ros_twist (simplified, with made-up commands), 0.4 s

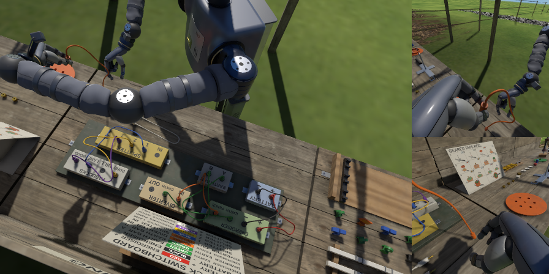R 424 -192 124, 13 66 -74, 98 -19 0, 16, tips 15 25 124, 15 69 125, 7 43 74, -10 40 66, -21 39 60. L 552 -85 389, -60 -20 -78, -31 95 0, 2, tips 15 -36 124, 15 -60 126, 7 -45 63, -10 -43 56, -22 -42 51. Base. Camera 378 626 1081, -23 -37 -90, -93 36 9

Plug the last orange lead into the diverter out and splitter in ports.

right_twist: {linear: {x: -0.006, y: -0.008, z: -0.020}, angular: {x: 0.00, y: 0.00, z: 0.02}}
right_gripper: {position: 0.016}
right_thumb: {thumb_x: 0.000, thumb_y: 0.000, thumb_z: 0.000}
right_index: {index_x: 0.000, index_y: 0.000, index_z: 0.000}
right_middle: {middle_x: 0.000, middle_y: 0.000, middle_z: 0.000}
right_ring: {ring_x: 0.000, ring_y: 0.000, ring_z: 0.000}
right_little: {little_x: 0.000, little_y: 0.000, little_z: 0.000}
left_twist: {linear: {x: -0.008, y: -0.008, z: 0.020}, angular: {x: -0.03, y: 0.09, z: 0.05}}
left_gripper: {position: 0.000}
left_thumb: {thumb_x: 0.000, thumb_y: 0.000, thumb_z: 0.000}
left_index: {index_x: 0.000, index_y: 0.000, index_z: 0.000}
left_middle: {middle_x: 0.000, middle_y: 0.000, middle_z: 0.000}
left_ring: {ring_x: 0.000, ring_y: 0.000, ring_z: 0.000}
left_little: {little_x: 0.000, little_y: 0.000, little_z: 0.000}
cmd_vel: {linear: {x: 0.000, y: 0.000}, angular: {z: 0.000}}
